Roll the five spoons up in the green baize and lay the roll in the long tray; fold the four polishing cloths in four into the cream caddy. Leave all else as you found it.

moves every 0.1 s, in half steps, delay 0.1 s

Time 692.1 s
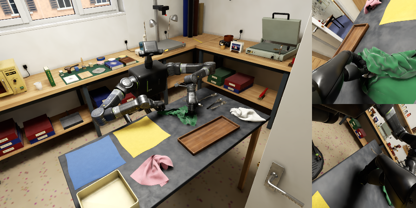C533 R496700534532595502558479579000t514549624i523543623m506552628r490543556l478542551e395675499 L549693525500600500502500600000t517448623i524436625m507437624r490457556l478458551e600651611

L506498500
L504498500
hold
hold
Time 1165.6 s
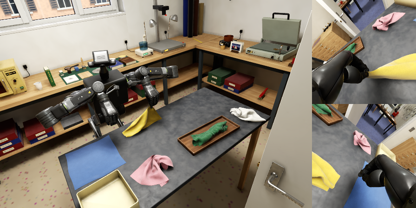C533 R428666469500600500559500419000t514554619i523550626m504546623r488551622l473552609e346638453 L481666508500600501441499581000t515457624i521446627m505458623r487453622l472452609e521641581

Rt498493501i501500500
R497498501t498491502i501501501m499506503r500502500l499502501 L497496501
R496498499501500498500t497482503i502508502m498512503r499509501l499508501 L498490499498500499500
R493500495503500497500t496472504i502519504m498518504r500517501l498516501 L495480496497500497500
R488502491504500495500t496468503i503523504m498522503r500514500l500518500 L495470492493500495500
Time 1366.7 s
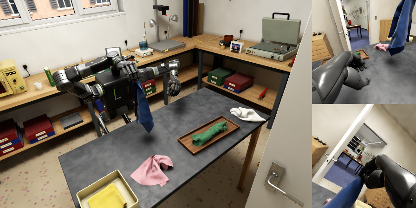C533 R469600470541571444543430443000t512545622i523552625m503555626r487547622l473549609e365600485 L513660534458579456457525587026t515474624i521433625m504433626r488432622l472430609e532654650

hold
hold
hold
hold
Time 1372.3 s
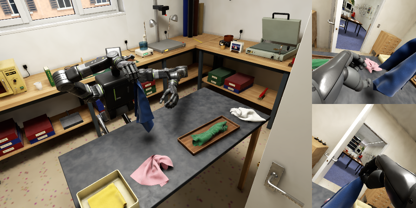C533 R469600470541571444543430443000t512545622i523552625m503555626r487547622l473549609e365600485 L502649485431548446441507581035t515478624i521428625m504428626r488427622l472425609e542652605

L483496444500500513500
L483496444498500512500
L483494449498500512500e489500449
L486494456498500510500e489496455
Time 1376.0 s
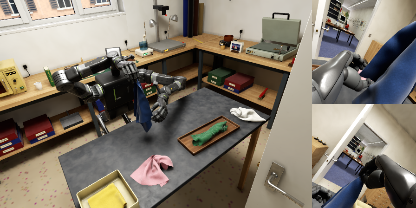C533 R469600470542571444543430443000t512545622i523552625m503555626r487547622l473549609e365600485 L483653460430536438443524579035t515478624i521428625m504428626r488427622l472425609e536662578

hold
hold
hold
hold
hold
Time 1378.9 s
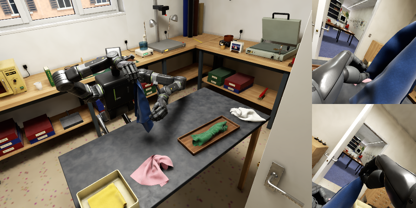C533 R469600470542571444543430443000t512545622i523552625m503555626r487547622l473549609e365600485 L483653460430536438443524579000t516460625i523449626m506452626r487453622l472451610e536662578

hold
hold
hold
hold
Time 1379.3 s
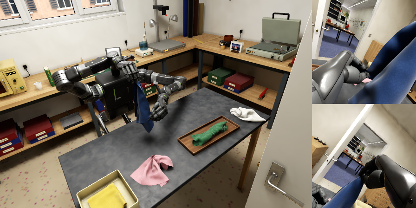C533 R469600470542571444543430443000t512545622i523552625m503555626r487547622l473549609e365600485 L483653460430536438443524579000t516459625i522450626m505453626r487453622l472451610e536662578

hold
hold
hold
hold
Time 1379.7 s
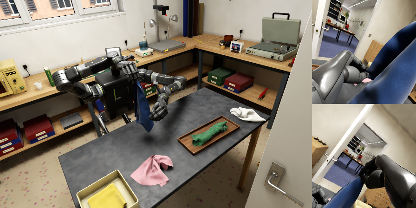C533 R469600470542571444543430443000t512545622i523552625m503555626r487547622l473549609e365600485 L483653460430536438443524579000t516459625i522450626m505453626r487453622l472451610e536662578

hold
hold
hold
hold
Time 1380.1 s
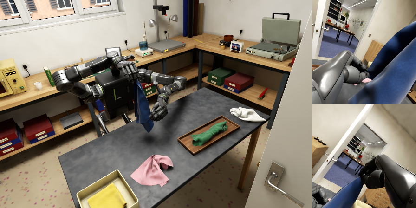C533 R469600470542571444543430443000t512545622i523552625m503555626r487547622l473549609e365600485 L483653460430536438443524579000t516459625i522450626m505453626r487453622l472451610e536662578

hold
hold
hold
hold
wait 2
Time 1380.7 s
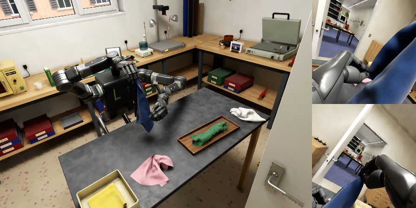C533 R469600470542571444543430443000t512545622i523552625m503555626r487547622l473549609e365600485 L483653460430536438443524579000t516459625i522450626m505453626r487453622l472451610e536662578

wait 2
R497498503 L502498507501500498500
R496502505502500501500 L508498514502498494500
R495504509506500502500 L516500525505498491500
R494508511507500505500 L521500536509496488500
R493512512509500505500 L528498545512496485500
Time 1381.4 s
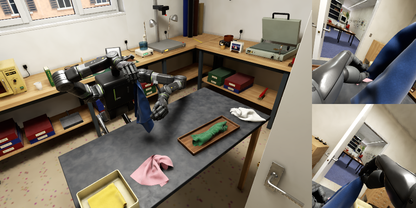C533 R469601470541572445543431442000t512545622i523552625m503555626r487547622l473549609e365600485 L485653462432539438443524578000t516459625i522450626m505453626r487453622l472451610e537661580

R492514514509500505500 L530498550515496484500e516458549
R492516516511500506500 L533496553515494482500e513454550
R490516515510498508500 L531494554516494480500
R490518515510498508500 L528490556516494480500
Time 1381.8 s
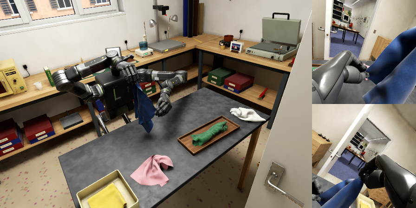C533 R467604473538578450546437437000t512545622i523552625m503555626r487547622l473549609e365600485 L492654473440553440442523578000t516458625i522449626m505454625r487453622l472451610e540652591

R491518514512500507500 L528486556516496480500
R491518514512500507500 L526484555517496478500
R490518515512500507500 L524480556517494478500
R490518515510500508500 L522478555517494478500
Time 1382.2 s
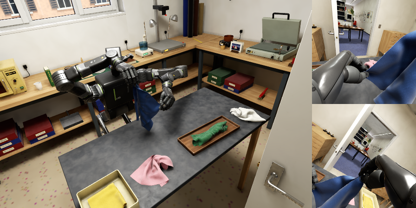C533 R466608476534583457549445433000t512545622i523552625m503555626r487547622l473549609e365600485 L498652484451567445443523579000t516457624i522449626m505455625r487453622l472451610e541645600

R490518515512500509500 L519474556517494478500
R490518515512500509500 L517472556517494478500
R490520515512500507500 L514468554517494477500e495460526
R488520515512498507500 L512466554519494477500
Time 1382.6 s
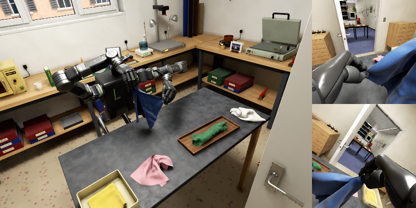C533 R464612479530588463552452429000t512545622i523552625m503555626r487547622l473549609e365601485 L503649494462578450443523579000t516457624i522449626m505455625r487453622l472451610e541641605

R488518515512498507500 L506462552519494477500
R488520515512500507500 L502462550519494477500
R490520515512500509500t507527485 L501458549517494477500
R489522517514500509500 L497456548517494477500
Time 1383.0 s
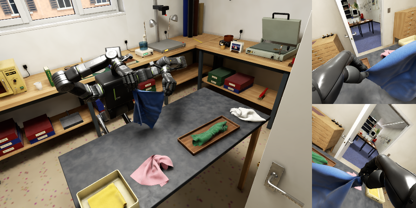C533 R462617482526592470554460426000t512545622i523552625m503555626r487547622l473549609e365601484 L505642504477588459442522579000t516457624i522448626m505455625r487453622l472451610e539633608

R489520517514500508500 L493454547519494477500
R487520517512500507500e497502501 L490452543520494475500
R488520515512500507500e497500503 L487452540519494477500e475446493
R489518513512500509500 L485456535517494478500
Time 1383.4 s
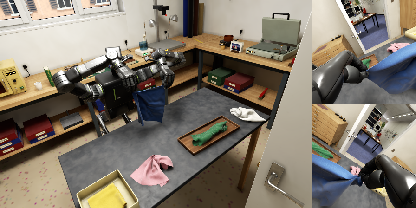C533 R460622486521596480557471423000t512545622i523552625m503555627r487547622l473549609e365602484 L505633515495595471443521579000t516457624i522448626m505455625r487453622l472451610e535622608

R489514511511500506500 L484460530513494482500
R492512510507500505500 L488472521511496487500
R493508506505500504500 L491482514507498492500
L495490507504498495500
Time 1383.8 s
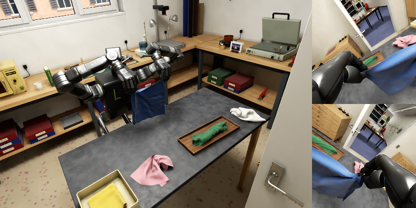C533 R459625488517597486557478421000t512545622i523552625m503555627r487547622l473549609e365602484 L503627520506597478442521579000t516457624i522448626m505455625r487453622l472451610e532616607

hold
hold
hold
hold
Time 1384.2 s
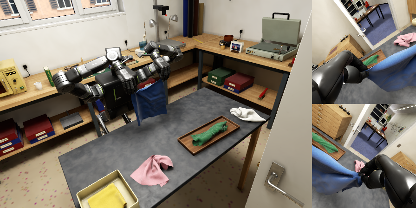C533 R459626488516598487558480421000t512545622i523552625m503555627r487547622l473549609e365602484 L503626520508598480442521579000t516457624i522448626m505455625r487453622l472451610e531615606

hold
hold
hold
hold
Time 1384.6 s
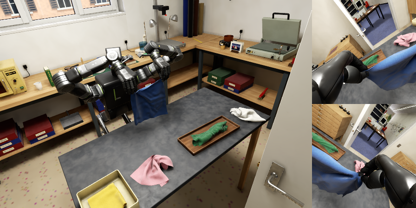C533 R459626488516598487558480421000t512545622i523552625m503555627r487547622l473549609e365602484 L503626520508598480442521579000t516457624i522448626m505455625r487453622l472451610e531615606

hold
hold
hold
hold
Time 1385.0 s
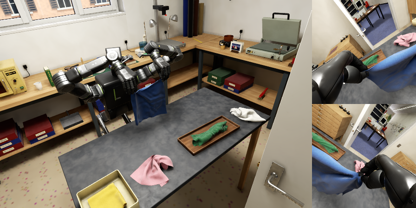C533 R459626488516598487558480421000t512545622i523552625m503555627r487547622l473549609e365602484 L503626520508598480442521579000t516457624i522448626m505455625r487453622l472451610e531615606

hold
hold
hold
hold
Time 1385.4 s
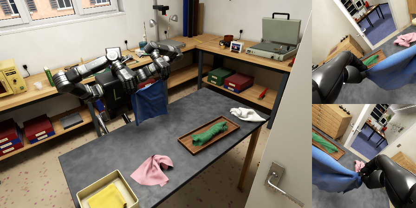C533 R459626488516598487558480421000t512545622i523552625m503555627r487547622l473549609e365602484 L503626520508598480442521579000t516457624i522448626m505455625r487453622l472451610e531615606

hold
hold
hold
hold
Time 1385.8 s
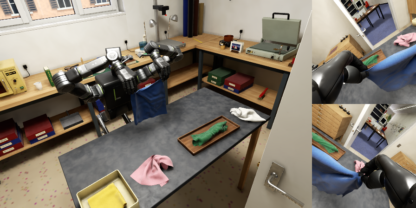C533 R459626488516598487558480421000t512545622i523552625m503555627r487547622l473549609e365602484 L503626520508598480442521579000t516457624i522448626m505455625r487453622l472451610e531615606

R497502501 L499500502
R497504503 L499502504502502501500
R493508506504500501500 L495504507503502503500
R492512510505500504500 L494508511503500503500
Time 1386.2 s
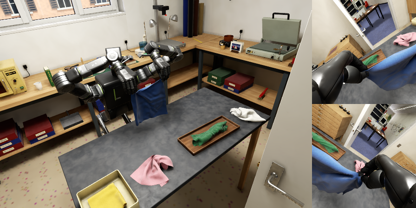C533 R459626489516598487558480421000t512545622i523552625m503555627r487547622l473549609e365602484 L503626521508598481443520579000t516457624i522448626m505455625r487453622l472451610e531615606

R489518511505500504500 L491510512505500504500
R491520514505500504500 L491512514507500505500
R491522514507500505500 L491514514506500507500
R491522514506500507500 L491516514506500507500
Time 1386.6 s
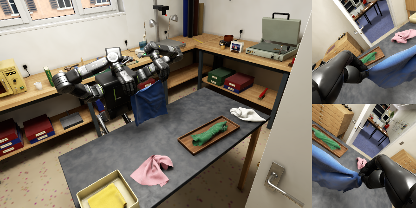C533 R457630491514599491558485420000t512546622i523552625m503555627r487547622l473549609e365603483 L501629523505599485442515580000t516457624i522448626m505455625r487453622l472451610e531615606

R493522508506500507500 L495516509506500507500t503467482
R497522503507500505500 L497516503507500505500
R501522496509500505500 L501518496509500505500
R506522489508500507500 L506520489508500507500
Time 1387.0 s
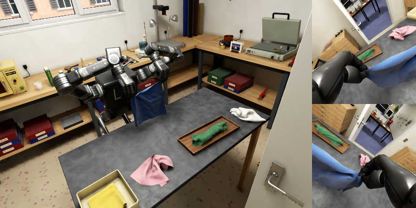C533 R457635493509599497559492420000t512546622i523552625m503555627r487547622l473549609e366605481 L500633524501600490441509581000t516457624i522448626m505455625r487453622l472451610e532617606

R510520485506500507500 L510520485506500507500
R511520481507500505500 L515520482507500505500
R515518478505500504500 L517518478505500504500
R516518474505500504500t507527485 L518518475505500504500
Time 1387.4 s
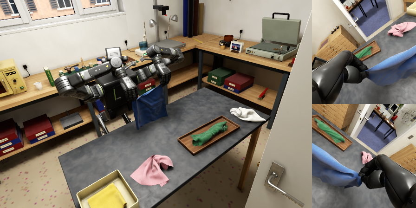C533 R459639489506600502559498419000t512546622i523552625m503555627r487547622l473549609e369607479 L503637521498600495441503581000t516456624i522448626m505455625r487453622l472451610e533619603

R519518473503500503500e513508494 L519518473505500504500
R519518471504500501500 L521518474505500504500e501506485
R519518473503500503500 L521518474503500503500
R519518471503500503500 L521518472503500503500
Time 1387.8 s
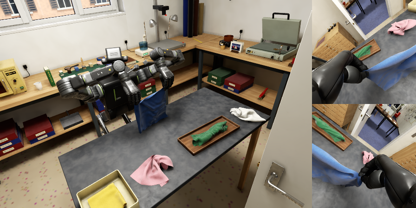C533 R463643484503600505559502419000t512546622i523552625m503555627r487547622l473549609e372609478 L507641516495600498441498581000t516456624i522448626m505455625r487453622l472451610e533620600

R519520471503500503500 L519522471
R520526469 L522524470501500503500
R520530469502502501500 L522528470502500501500
R520532469502500501500 L522532470502500501500
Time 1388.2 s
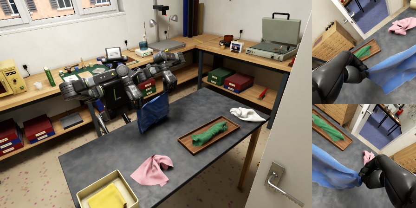C533 R467648479502600506559504419000t512546622i523552625m503555627r487547622l473549609e375611476 L511645510493600500441496581000t516456624i522448626m505455625r487453622l472451610e534622597

R521532467502500501500 L523534468502500501500
R521534467 L523534468501500503500
R523536468 L525534469
R523536468499500502500 L524536471e502514484
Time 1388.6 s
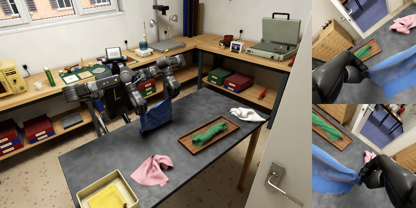C533 R472655472501600508559506419000t512546622i523552625m503555627r487547622l473549609e379617474 L516653503492600502441494581000t516456624i522448626m505455625r487453622l472451610e535626592

R520534469 L522534470500500500500
R519532471500500500500 L521534472
R518532470e513516494 L521532474498500499500
R517532472497500497500 L519532473496500499500
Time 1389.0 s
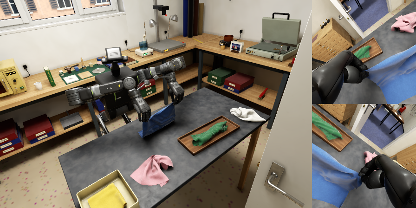C533 R476662466500600509559507419000t512546622i523552625m503555627r487547622l473549609e382620472 L520660497492600502442494581000t516456624i522448626m505455625r487453622l472451610e535629589

R516530474 L518530475
R515530476494500498500 L517530477494500498500
R516530474495500496500 L517530477495500496500
R515530476495500496500 L517528477495498496500
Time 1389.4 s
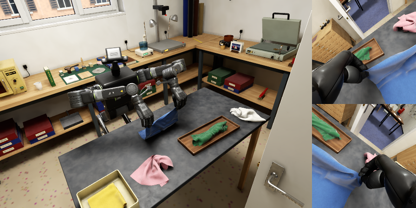C533 R480669460502600506559504419000t512546622i523552625m503555627r487547622l473549609e384623471 L524666492494600500442496581000t516456624i522448626m505455625r487453622l472451610e536633587

R515526478495500496500 L517526478495498496500
R511524481 L513522483
R509516486496500499500 L511516489496500499500
R505510491 L507510494
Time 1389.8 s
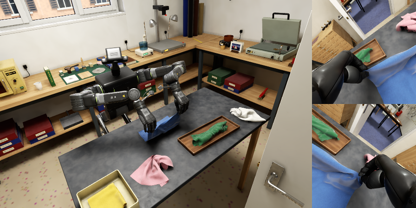C533 R483674456503600504559501419000t512546622i523552625m503555627r487547622l473549609e386626470 L526671488495600498441499581000t516456624i522448626m505455625r487453622l472451610e536635585

L503504497
hold
hold
hold
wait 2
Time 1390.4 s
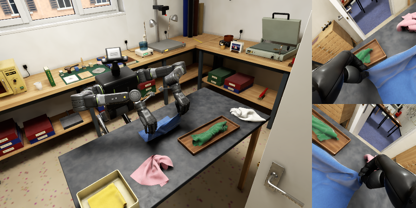C533 R483674456504600504559501419000t512546622i523552625m503555627r487547622l473549609e387627470 L527672488496600497441500581000t516456624i522448626m505455625r487453622l472451610e536636585

R497498503499500497500 L498498506498500499500
R493498508497500497500 L494498511497500497500
R490498515493500495500 L491500518493500495500e506498519
R489498519491502495500 L487500523492500493500e507498526
R486500525488502493500e487488501 L485502529490500492500e511502532
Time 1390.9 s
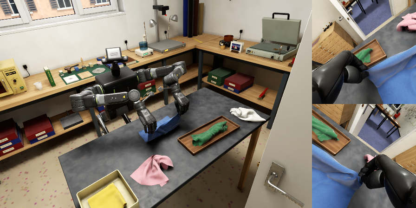C533 R483674457506600502559498419000t512546622i523552625m503555627r487547622l473549609e385627470 L526672489497600495441503581000t516456624i522448626m505455625r487453622l472451610e536636587

R485502529488500491500e482488502 L484502532488500491500e510506536
R482502530488500491500 L483504534488500491500e510506536
R482504530488500491500 L481506533488500491500
R482506530490500492500 L482508532490500492500
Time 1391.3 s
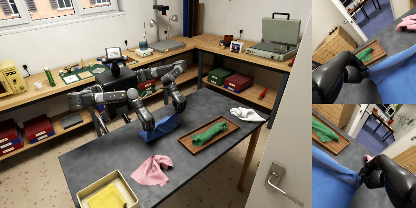C533 R480675463512599493558487420000t512546622i523552625m503555627r487547622l473549609e381625470 L523673495504599486442513580000t516457624i522448626m505455625r487453622l472451610e539637595

R481506529489500494500 L480508531491500495500
R481506529491500495500 L479510533491500495500
R481508529491500495500 L479510533491500495500
R481510527491500495500 L480510531492500493500
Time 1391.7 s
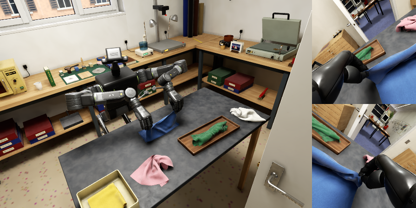C533 R477676468516598486557479421000t512546622i523552625m503555627r487547622l473549609e379625470 L520675501508598480442521579000t517457624i522448626m505455625r487453622l472451610e540639601

R483512528491500495500e496500499 L481512529492500493500
R484514526493500495500e496498499 L483514528493500495500
R485514524493500495500 L483516528493500495500
R485516524493500495500 L481516527493502495500
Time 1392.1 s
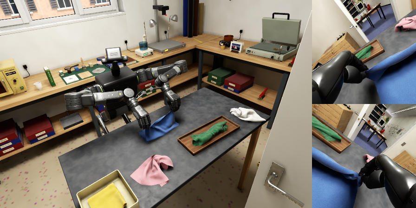C533 R475679472520596481557473422000t512546622i523552625m503555627r487547622l473549609e379625470 L517678506512596475443527578000t517457624i522448626m505455625r487453622l472451610e541640604

R485518524495500496500 L481518527495502496500
R485518524495500496500 L484520526495500496500
R483520522495500496500 L484520526
R483520522495500496500 L483522523499500497500
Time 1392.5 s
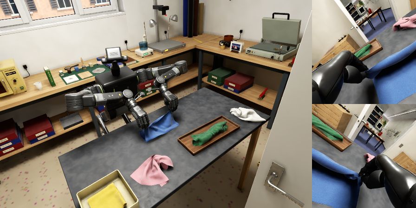C533 R472683477523595477556468423000t512546622i523552625m503555627r487547622l473549609e380627469 L514682511515595471444532577000t517457624i522448626m505455625r487453622l472451610e542644608

R484520520495500496500 L483522522
R487522518495500496500e513504500 L484524520500500500500
R487524518494500498500e513506499 L486522520
R487524517496500499500e513510499 L486524520502500501500e500504504
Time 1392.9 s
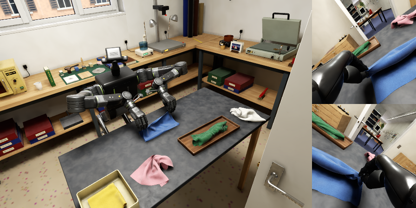C533 R469687481526593474555464425000t512545622i523552625m503555627r487547622l473549609e382628469 L511687515515594470444533576000t517457624i522448626m505455625r487453622l472451610e542646609

R485526516496500499500 L487526518504500501500
R486522514 L485524518
R486524514 L485526518
R489522511 L487524517
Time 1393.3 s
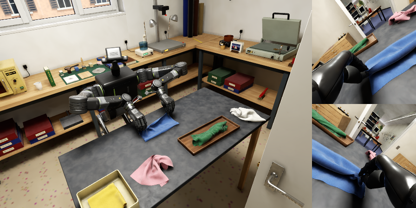C533 R467692484527592472554462425000t512545622i523552625m503555627r487547622l473549609e383630468 L509692519514595472444531577000t517457624i522448626m505455625r487453622l472451610e542647609

R492520510 L489520513
R493514508 L492514510
R494508504 L493508506
hold
